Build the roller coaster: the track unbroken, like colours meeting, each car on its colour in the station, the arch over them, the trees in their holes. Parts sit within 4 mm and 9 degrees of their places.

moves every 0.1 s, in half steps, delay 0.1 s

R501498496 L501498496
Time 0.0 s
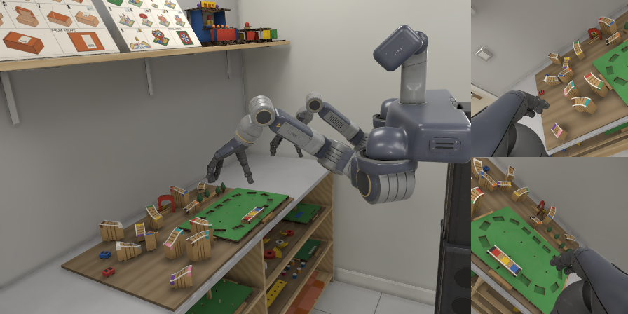C517 R541611617500600500409500541096t515488623i521606624m504606625r487607622l472604602e624610615 L488597516500600500591500459096t515512623i521394624m504394625r487393622l472396602e568589524

hold
Li501500500r500511501l500502501
L501500499i502500500m501500500r500542494l502524507
R501498499 Li502500500m502500500r502563467l506554496
Lr503550448l507560468
Ll505537455
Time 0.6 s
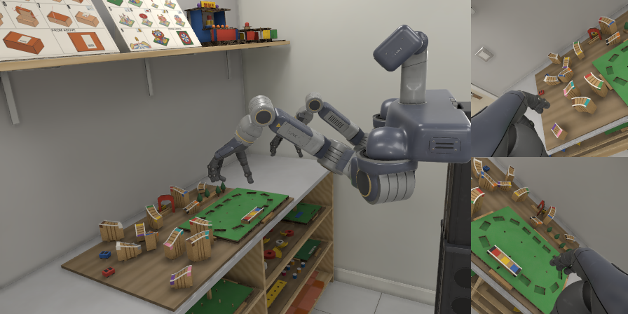C517 R541611617500600500409500541096t515488623i521606624m504606625r487607622l472604602e624610615 L488597516500600500591500459096t515512623i523395624m505394625r489451601l476439605e568589524

Ll501510466
Ll500500486
Lr500499495l500499494
R501500499
R502504507500502503500e500514494
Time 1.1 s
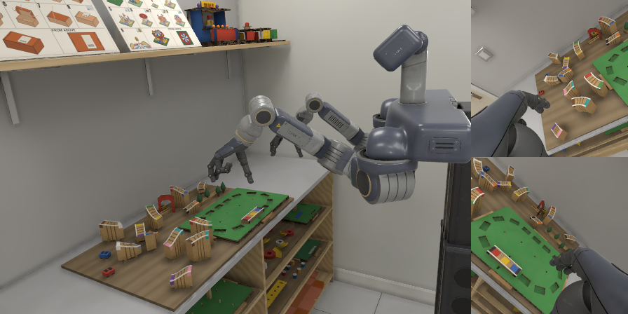C517 R541611617500600500409500541096t515488623i521606624m504606625r487607622l472604602e624610615 L488597516500600500591500459096t515512623i523394624m506394625r490460568l479461561e568589524

R506510524500504506500e499532486
R509520541502508507500e500548476
R516534554502510507500e500560467
R526546564503514505500e501570457
R536560565502516504500e499574448
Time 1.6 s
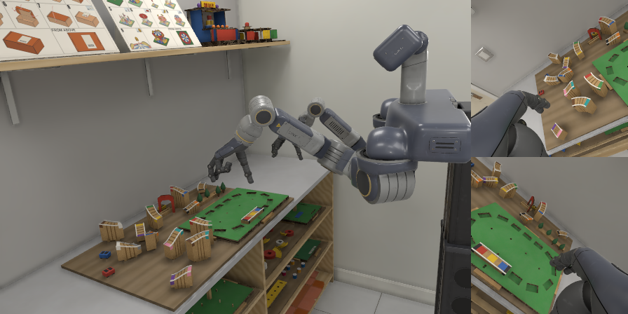C517 R543618628495600500412495547096t515488623i521606624m504606625r487607622l472604602e624620610 L488597516500600500591500459096t515512623i523394624m506394625r490460566l479461560e568589524

R544572561500518500500e498572442 L501498496
R552580552500518494500e498564442
R553578540500514492500e498554445
R547566526500512492500e499542453
R535548515500508494500e498528466
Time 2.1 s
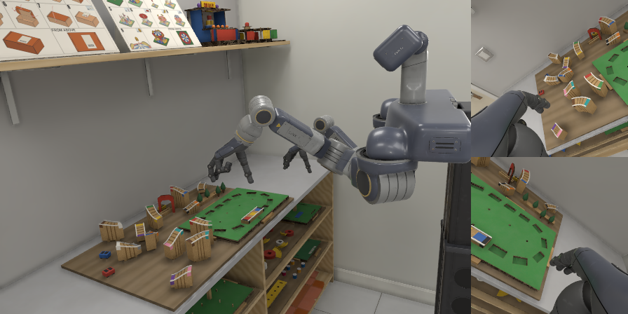C517 R556638643498600500420498560096t515488623i521606624m504606625r487607622l472604602e624638595 L488597516500600500591500459096t515512623i523394624m506394625r490460566l479461560e568589524

R519526506500504497500
hold
R503498497
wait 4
R500496494
hold
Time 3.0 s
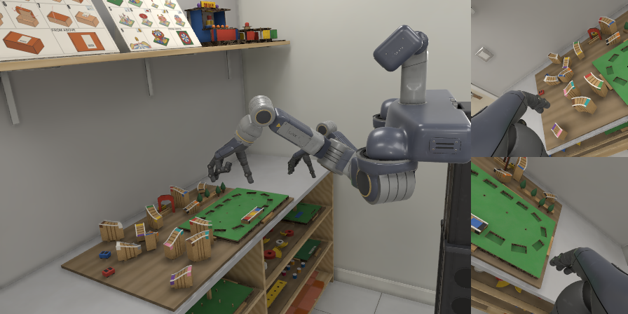C517 R560643645500600500421500562096t515488623i521606624m504606625r487607622l472604602e624642590 L488597516500600500591500459096t515512623i523394624m506394625r490460566l479461560e568589524

R501496496
hold
hold
hold
B502498499
B506492497
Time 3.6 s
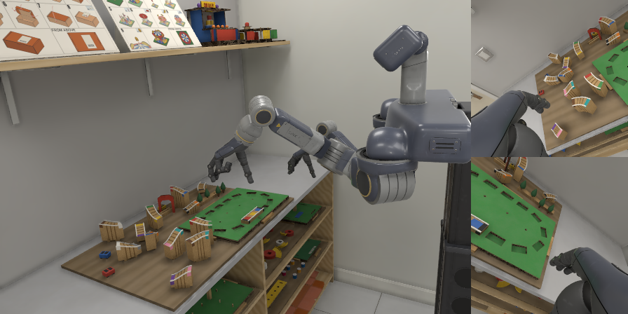C517 R560643644500600500421500562096t515488623i521606624m504606625r487607622l472604602e624642590 L488597516500600500591500459096t515512623i523394624m506394625r490460566l479461560e568589524

B512485493
B518477490
B524471487
B529465485
B532460483
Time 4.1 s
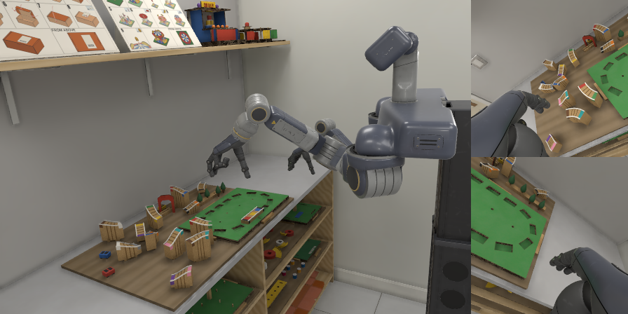C517 R561643657500600500423500564096t515488623i521606624m504606625r487607622l472604602e624642602 L485597531500600500590500456096t515512623i523394624m506394625r490460566l479461560e566589537

B535455481
B538452479
B540449478
B542447477
B542446477
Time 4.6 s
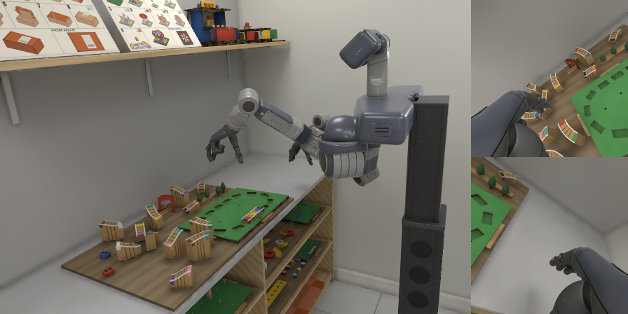C517 R567643692500600500428500570096t515488623i521606624m504606625r487607622l472604602e625642632 L481597572500600500586500450096t515512623i523394624m506394625r490460566l479461560e563589572

B542447477
B541449478
B539451479
B536454480
B533458482
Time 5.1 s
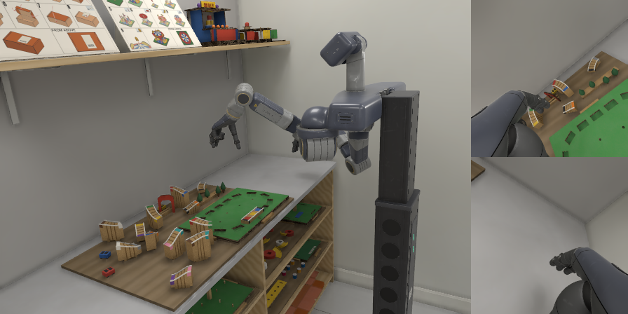C517 R576643732500600500435500576096t515488623i521606624m504606625r487607622l472604602e629642667 L481597620500600499582500442096t515512623i523394624m506394625r490460566l479461560e562589613

B529464484
B525469487
B520475489
B514482492
B508490495
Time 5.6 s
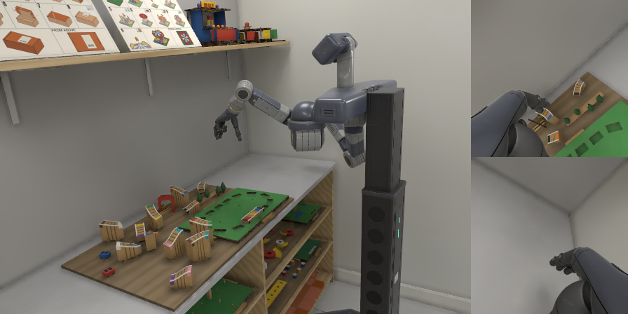C517 R585643758500600500439500579096t515488623i521606624m504606625r487607622l472604602e634642690 L483597652500600499578500438096t515512623i523394624m506394625r490460566l479461560e563589640

R501496493
hold
hold
hold
hold
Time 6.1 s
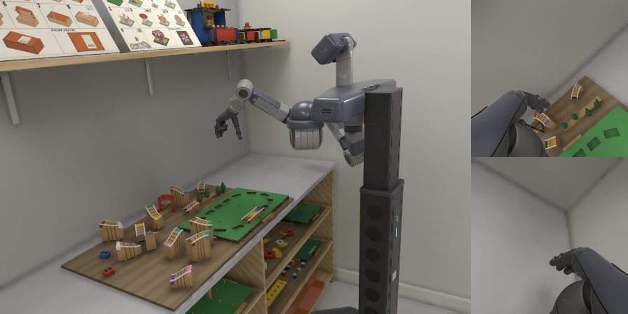C517 R586643760500600500440500580096t515488623i521606624m504606625r487607622l472604602e635642692 L483597655500600500578500437096t515512623i523394624m506394625r490460566l479461560e564589643

hold
hold
hold
hold
hold
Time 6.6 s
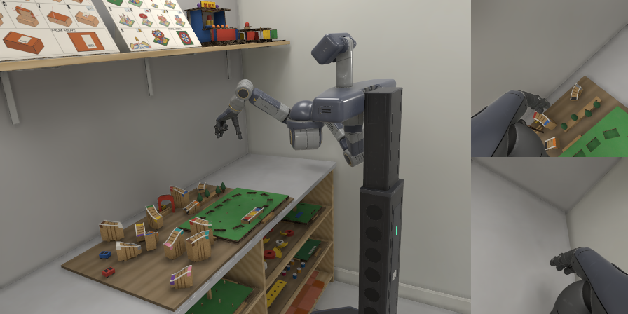C517 R586643761500600500440500580096t515488623i521606624m504606625r487607622l472604602e635642693 L483597656500600500578500437096t515512623i523394624m506394625r490460566l479461560e564589643

R522496490500506500500 L491510495t500495501i500508501m500505500
R547496480500512500500 L480522493501502499500t500488501i500515501m500512500
R566494471500516500500 L470536486503504497500t500488501i501514500m500512500
R580492465500520500500 L459548482504506498500t500487500i501511500m500512500
R591490461500524500500 L445564480505508497500t500488500i500511500m500512500
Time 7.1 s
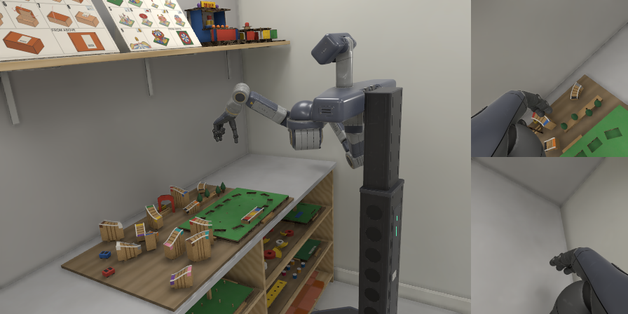C517 R595643758499600500446500584096t515488623i521606624m504606625r487607622l472604602e636645688 L479602655501600500577499436080t515502624i523409625m506404625r490460566l479461560e560591643

R596492459500526500500 L436576478507512495500t500489500i500506500m500512500e445516499
R590492463500524497500 L432580477508512494500t500495500i500505500m500505500
R578492468500520497500 L431578478508512494500t500501500i500501500
R561494474499516499500 L429578477508514494500t500493500i500505500m500503500r500500499l500500499
R544496481499512499500e512502487 L432580477508514494500t500497500i500501500m500502500r499500500e421518480
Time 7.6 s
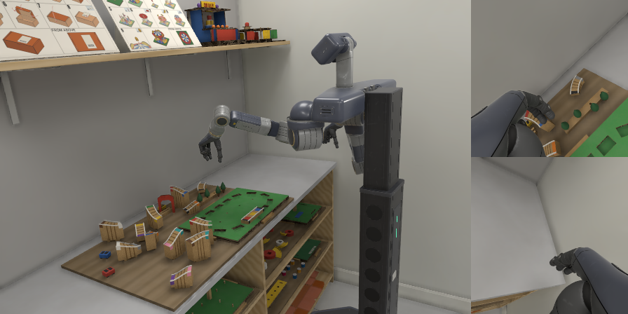C517 R619641748500600501466499594096t515488623i521606624m504606625r487607622l472604602e639649677 L462622650507600506570500428057t515490624i524419625m506417625r490460566l479461560e544596642

R523498489 L432580477507514493500t500492499i500504499m500504499r500500499e421518475
L432580477507514493500t500501500i500498500m501500500r500500501e419518468
R500498497 L434582478505512494500l501500500e421522462
L436580478507510495500e428524457
L449572481505508497500e438522458
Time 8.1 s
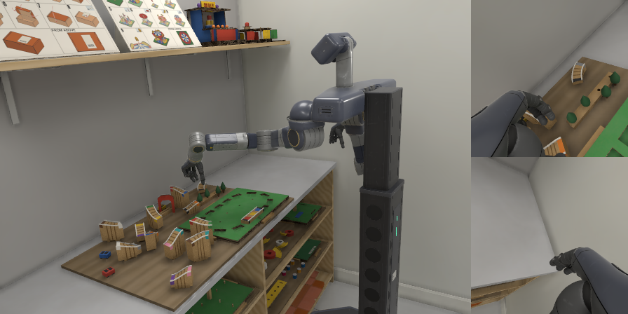C517 R625640746500600500471500596096t515488623i521606624m504606625r487607622l472604602e640649675 L443645645515598510559499419051t515485624i524420625m507420625r490460566l479461559e522601634

L461560487503506497500t500501500e453518463
L475546491e472514475
L490532493
L497516497r500500499
hold
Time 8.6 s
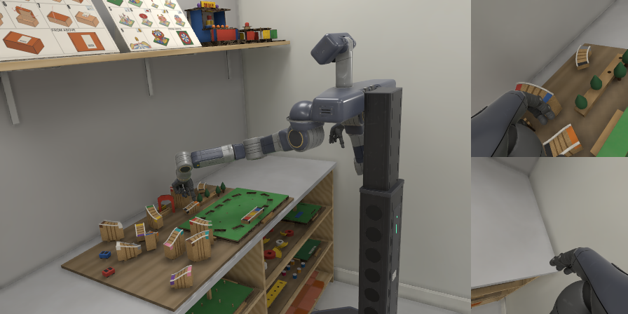C517 R625640746500600500471500596096t515488623i521606624m504606625r487607622l472604602e640649675 L434660642519598512555500417053t515487624i524419625m507419625r490460567l479461559e511606626

L500498497
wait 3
R501500499
L503496497
hold
hold
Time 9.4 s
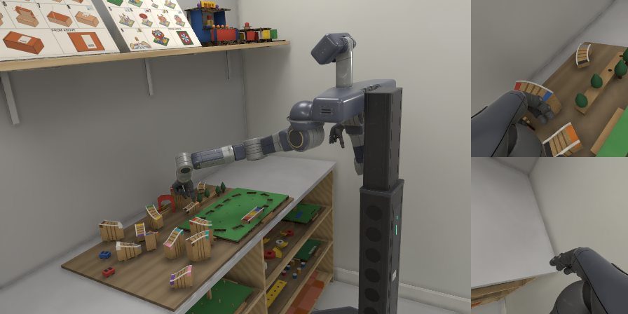C517 R625640746501600500471500596096t515488623i521606624m504606625r487607622l472604602e640649675 L434661641518598512556500417053t515487624i524419625m507419625r490460566l479461559e511606626

hold
L499508499
L497518500500502500500
L499530499
L500540497
L500540497
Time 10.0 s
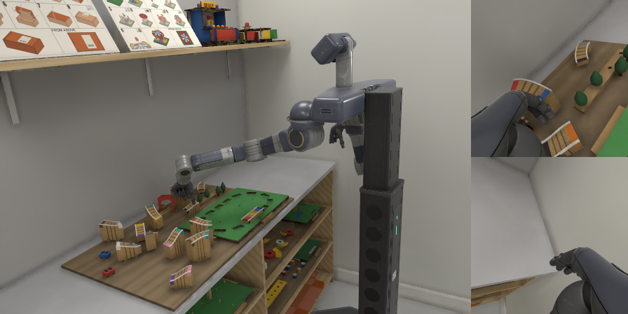C517 R625640746500600500471500596096t515488623i521606624m504606625r487607622l472604602e640649675 L433665642518598511555500416053t515487624i524419625m507419625r490460566l479461559e510608625

L501534499503500500500t500496500i500504500m500504500
L501524499t500488500i500512500m500512500
L501514499t500488500i500512500m500512500
L501506499t500489500i500510500
Lt500497499i500501499m499502499
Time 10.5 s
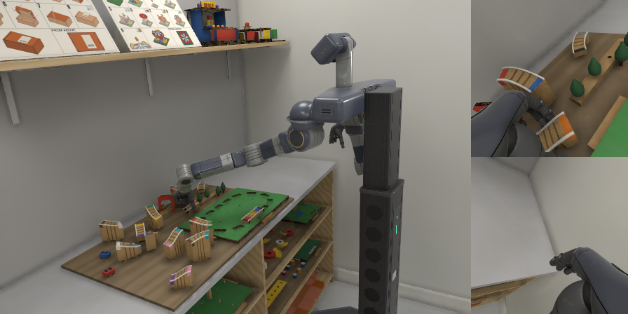C517 R625640746500600500471500596096t515488623i521606624m504606625r487607622l472604602e640649675 L433673642519597512555500416034t515478625i524429626m507429626r490460566l479461559e510611623

L501502496t501492498i499503499m499503498r500500498l500500498
Lt501487496i499505498m499506497r500500497
Li499506499m500506498r500500497l501500497
Lt500487497i499508498m500507498r500500497
Lr500500497l501499498
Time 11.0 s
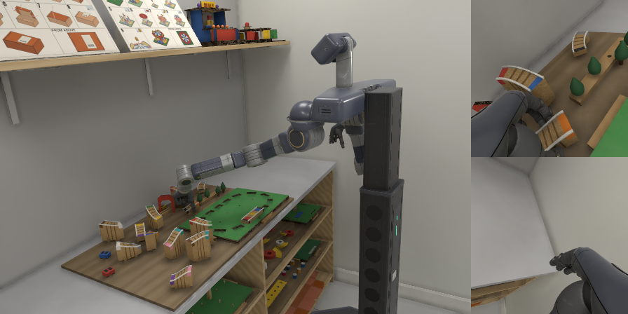C517 R625640746500600500471500596096t515488623i521606624m504606625r487607622l472604602e640649675 L433673642518597513555500416031t515476624i524430625m506430625r490460562l479461556e510612622

L501498499i499507499r500500497l500500498
L501492499r500500497l500500498
L501484499
L500472497r500499497l500499498e499484507
L501464499e499480510
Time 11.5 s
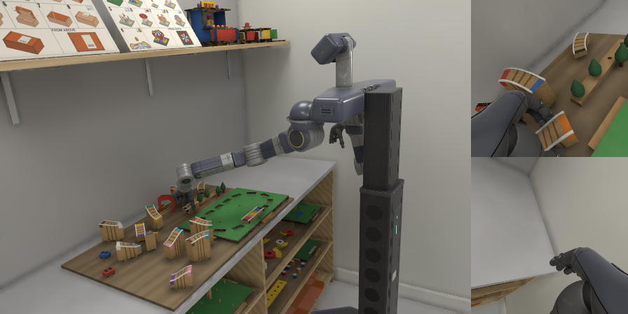C517 R625640746501600500471500596096t515488623i521606624m504606625r487607622l472604602e640649675 L433671642518598512555500416031t515476624i523430625m506430625r490460559l479460553e510611623

L501474499
L501490499m500506499r499499499l500499499
hold
hold
L510484498500498500500m500507498r500498499l500499499
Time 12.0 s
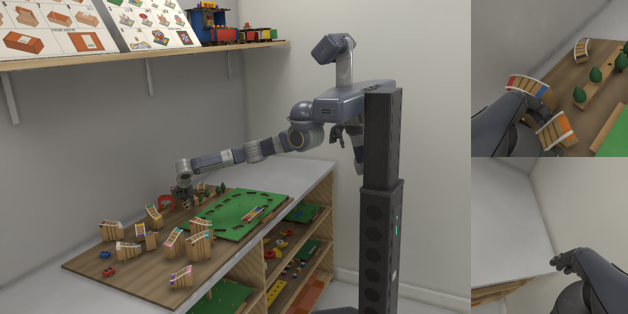C517 R625640746500600500471500596096t515488623i521606624m504606625r487607622l472604602e640649675 L433667642518598512555500416031t515476624i523430625m506430625r490459557l478459551e510608624

L524470497500496500500
L547468496500494500500
L569474492500490500500
L587482492500488500500e584506541
L600490493501486499500e597506539
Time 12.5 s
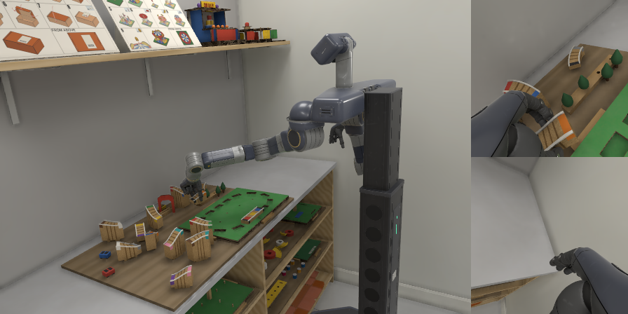C517 R625640746501600500471500596096t515488623i521606624m504606625r487607622l472604602e640649675 L445660641517598514560501420031t515476624i523430625m507430625r490457556l478458551e520609631

L607498491501484499500e606508531
L606500490501482499500e612510522
L604500492500482500500e614504514
L604502492500482497500e618498506
L606502493500482497500e623492495
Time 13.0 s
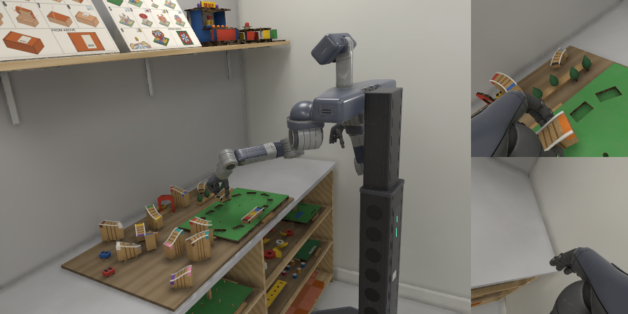C517 R625640746501600500471500596096t515488623i521606624m504606625r487607622l472604602e640649675 L474659640514597517572502431031t515476624i523430625m507430625r490457556l478458551e550611638

L604502492500482500500e629484485
L606502490500484500500e632476473
L604504489501484499500e630468460
L599510489501486499500e621462450
L589516488501490499500
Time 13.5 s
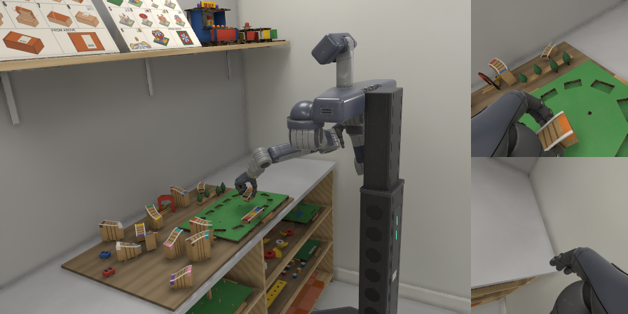C517 R625640746500600500471500596096t515488623i521606624m504606625r487607622l472604602e640649675 L503660638511597521583502444031t515476624i523430625m507430625r490457556l478458551e586605632

L569524486499494499500
R500498497 L546528485
L525524487500500500500
L508518491
L500510494
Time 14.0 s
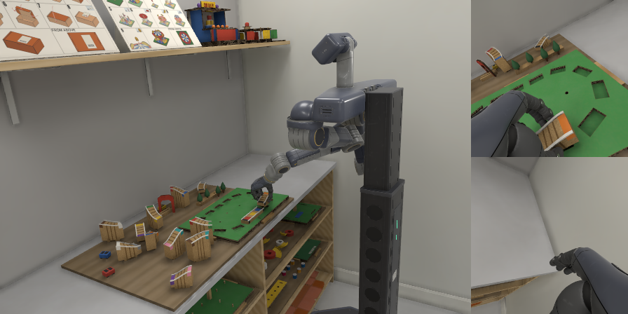C517 R625640746500600500471500596096t515488623i521606624m504606625r487607622l472604602e640649675 L517667634510597521585502448031t515476624i523430625m507430625r490457556l478458551e605601620

hold
hold
hold
L500502497
L500504497499498501500
L500504497
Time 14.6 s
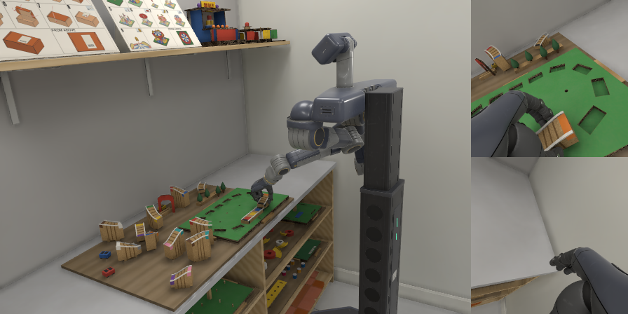C517 R625640746500600500471500596096t515488623i521606624m504606625r487607622l472604602e640649675 L516668634510597521585502448031t515476624i523430625m507430625r490457556l478458551e605602619

L503504497
L501506496
L500508497
L500510497
L500510497
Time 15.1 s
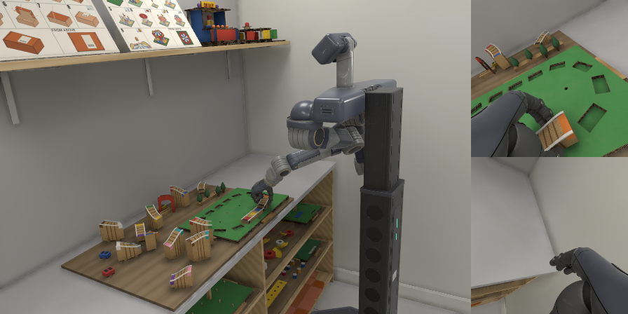C517 R625640746500600500471500596096t515488623i521606624m504606625r487607622l472604602e640649675 L516670634510597520585502448031t515476624i523430625m507430625r490457556l478458551e606603619

L500508497
L500506497
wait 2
Lt501491499i500505499m499505499
Lt500497500i500502500m500502500
Lt500501500i500499500m500499500
Lt500502500i500498500m500498500
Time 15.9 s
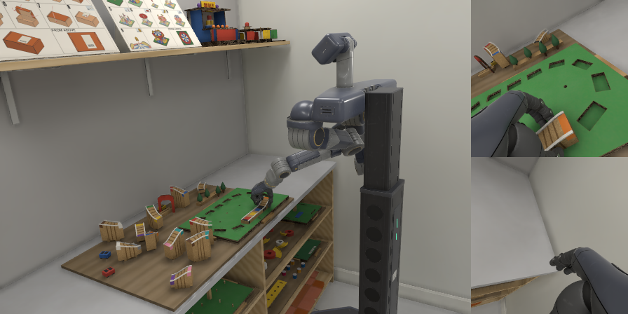C517 R625640746500600500471500596096t515488623i521606624m504606625r487607622l472604602e640649675 L516671634510597520585502448033t515477624i524430626m507430626r490457556l478458551e605604618

L501502499t500503500i500497500m500497500
Li500497500m500497500
Lr500500501l500500501
Lr500500503l500502503
L500496497t500503500i500497500m500497500r500501503l501503505
L500480497t500504500i500496500m500496500r500502506l500501503
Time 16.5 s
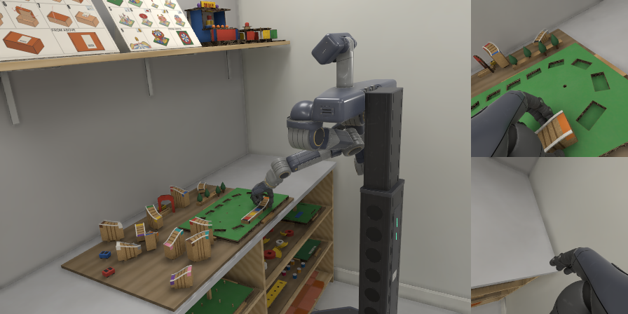C517 R625640746500600500471500596096t515488623i521606624m504606625r487607622l472604602e640649675 L516672634510598520585502448040t515480624i524426626m506426626r490457558l478459553e605604618

L500462497i500497500r500501504l501502503
L500442497r500500504l501501503
L500426497r500500502e500444518
L500422497r500500502e500436518
L500424497r500500502l500500502e499438513
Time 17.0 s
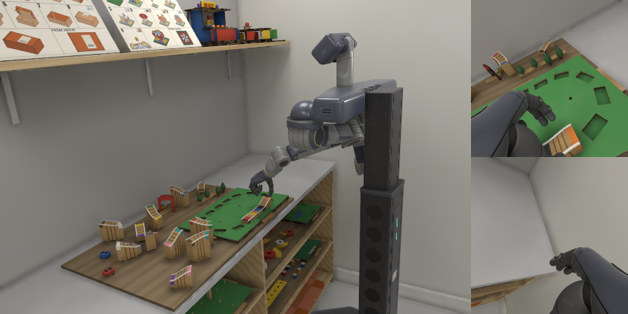C517 R625640746500600500471500596096t515488623i521606624m504606625r487607622l472604602e640649675 L516657634509598520586502448047t514484624i524422626m507422626r490459564l479461558e606596621

L501436496
L500454494r500501501
L500476497
hold
hold
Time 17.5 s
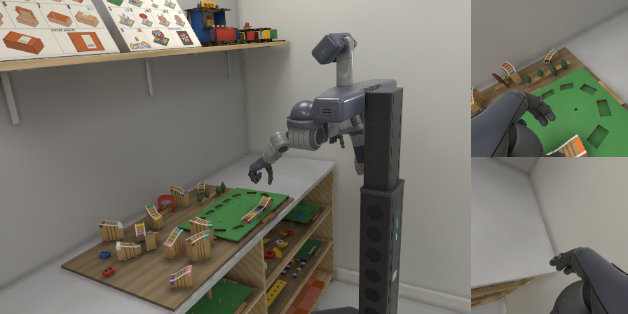C517 R625640746500600500471500596096t515488623i521606624m504606625r487607622l472604602e640649675 L516645634510597520586502448047t514484624i524422626m507422626r490460566l479461559e606584623

L500500497
hold
L498498496
L494496497501498501500
L489494498502498504500
L483490498502498504500e496516504
L477486498502496507500e492520503
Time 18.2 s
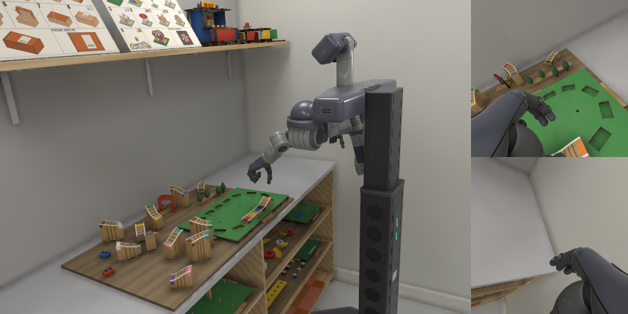C517 R625640746500600500471500596096t515488623i521606624m504606625r487607622l472604602e640649675 L515644634508597521586504449047t514484624i524422626m507422626r490460566l479461559e605585623

L472482499503494508500e492526503
L466478499503494511500e490528505
L462472501504494514500e489532503
L459470501505494515500e486540504
L457466499505494515500e483548504
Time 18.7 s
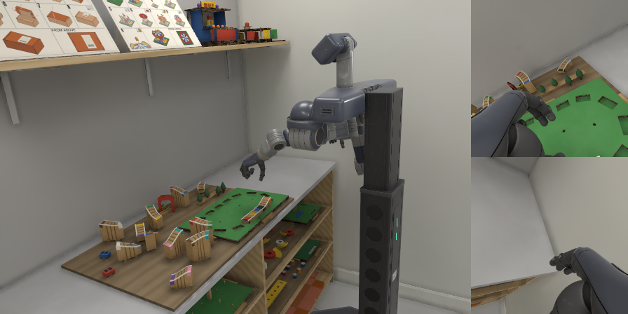C517 R625640746500600500471500596096t515488623i521606624m504606625r487607622l472604602e640649676 L506639635498597523588513453047t514484624i524422626m507422626r490460566l479461559e603592625

L456460498504494517500e480548504
L455456500504494520500e477550501
L456454501504494520500e473556500
L459450501504496522500e471558496
L462448503504496522500e467562492
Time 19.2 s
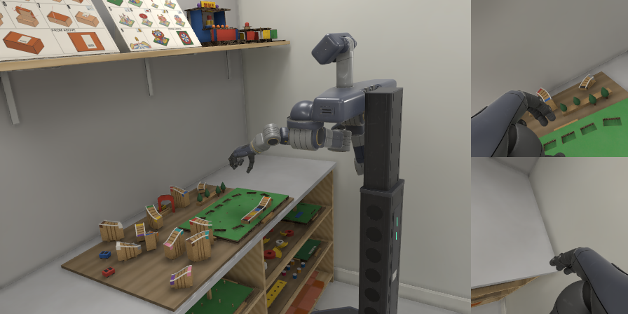C517 R625640746500600500471500596096t515488623i521606624m504606625r487607622l472604602e640649675 L492626636479594526586531459047t514484624i524422626m507422626r490460566l479461559e595609626

L466446505501498523500e461566489
L472448507500500524500e458568484
L478450513500500524500e458568478
L485452516498502523500e455570473
L494458519496504523500e451568464
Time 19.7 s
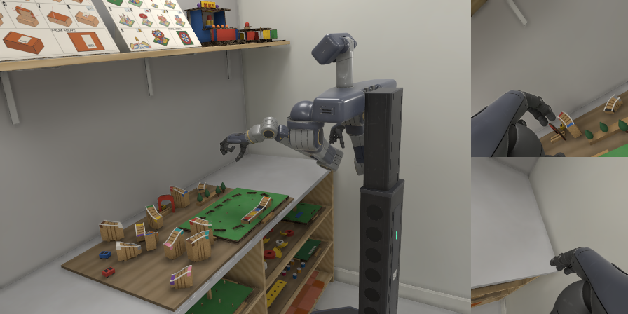C517 R625640746500600500471500596096t515488623i521606624m504606625r487607622l472604602e640649675 L484613638460588526579548460047t514484624i524422626m507422626r490460566l479461559e585623623

L503464524496508523500e451566459
L511474529494510522500e451562453
L520482534491510519500e451558450
L528490538492510517500e453550447
L538498542491512516500e459544447
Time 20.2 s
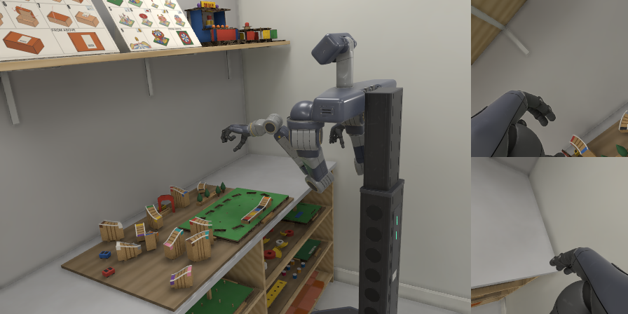C517 R625640746500600500471500596096t515488623i521606624m504606625r487607622l472604602e640649675 L485604647445580524564560452047t514484624i524422626m507422626r490460566l479461559e572641611

L548504546492516515500e462538447
L556510545491516513500e465532447
L565518545492516512500e468528449
L572526543493518510500e470524449
L577534540492520509500e473520449
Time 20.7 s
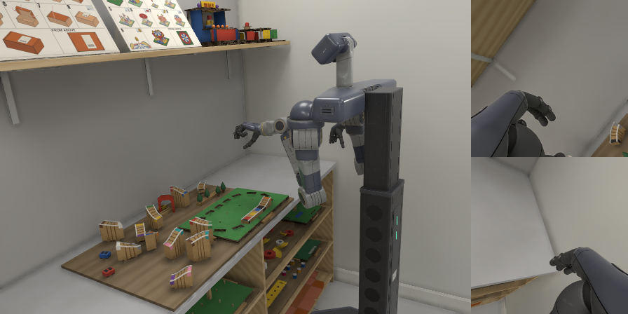C517 R625640746500600500471500596096t515488623i521606624m504606625r487607622l472604602e640649675 L498606660437573526548563439047t514484624i524422626m507422626r490460566l479461559e562651597

L583542534493520507500e473516449
L585550528493520505500e475514450
L579554520492518500500e476510457
L563554511492514490500e477504471
L532542507495508482500e475502491
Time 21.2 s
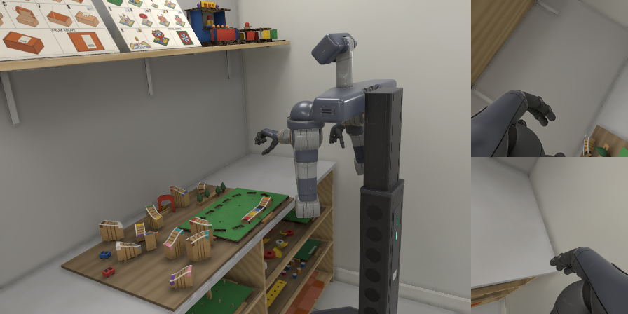C517 R625640746500600500471500596096t515488623i521606624m504606625r487607622l472604602e640649675 L520618669438572532533560427047t514484624i524422626m507422626r490460566l479461559e554655583

L495522503497500479500e473498516
L464502498499494477500e468494530
L447488493500492479500e461490535
L441482490500492482500e455486532
L441480485501494484500e450486525
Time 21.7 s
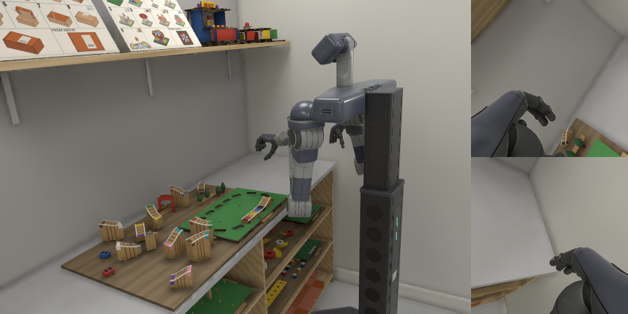C517 R625640746500600500471500596096t515488623i521606624m504606625r487607622l472604602e640649675 L518624670453583529544551426047t515484624i524422626m507422626r490460566l479461559e546654586

L441478479501494487500e446484518
L442478478501494487500e441482514
L448476477501494490500e438480506
L453476477502496491500e435480498
L459476480504498493500e433478491
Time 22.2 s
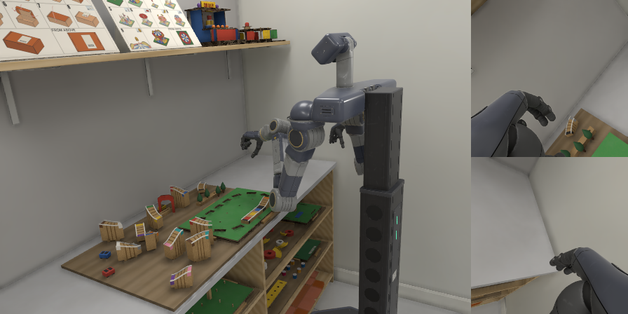C517 R625640746500600500471500596096t515488623i521606624m504606625r487607622l472604602e640649675 L503618666462588527554545429047t515484624i524422626m507422626r490460566l479461559e531650591

L464478484505498494500e431474484
L470480486505496494500e432472477
L477486487505496494500e435468468
L479492487505498494500e438466461
L481500485504496493500e441466455
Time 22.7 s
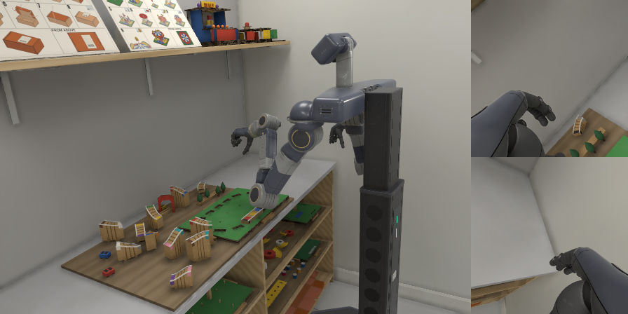C517 R625640746500600500471500596096t515488623i521606624m504606625r487607622l472604602e640649675 L493613662467589530559544433047t515484624i524422626m507422626r490460566l479461559e512642586

L481508483501494490500e445464451
L479516476499494489500e452460446
L477524471497492489500e457464443
L478530467494490486500e464464444
L480534463492488485500e470462444
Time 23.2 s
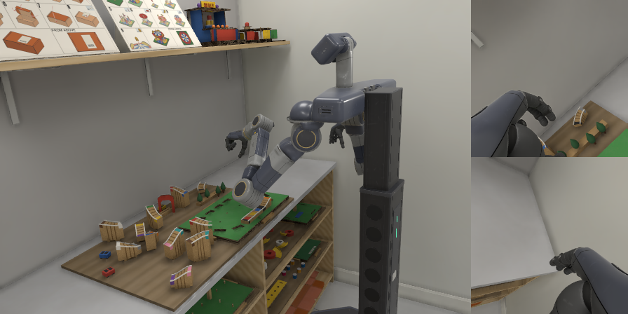C517 R625640746500600500471500596096t515488623i521606624m504606625r487607622l472604602e640649675 L488617657473592528566539436047t515484624i524422626m507422626r490460566l479461559e498633571

L479536457491486486500e476464443
L479538454491486486500e481466443
L480538453491486486500e486466444
L482538451491484486500e490468448
L483536450491484486500e495470452
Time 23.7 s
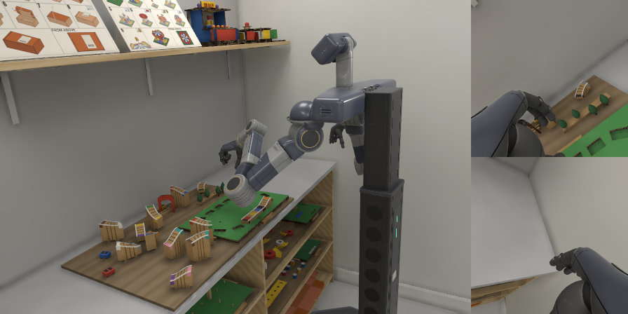C517 R625640746500600500471500596096t515488623i521606624m504606625r487607622l472604602e640649675 L482629644484597516580523444047t515484624i524422626m507422626r490460566l479461559e492621552

L486534453492484488500e498472455
L489532452491484489500e498474460
L490530454491486489500e500476465
L494526459494486489500e501478466
L494522465494488492500e503482473
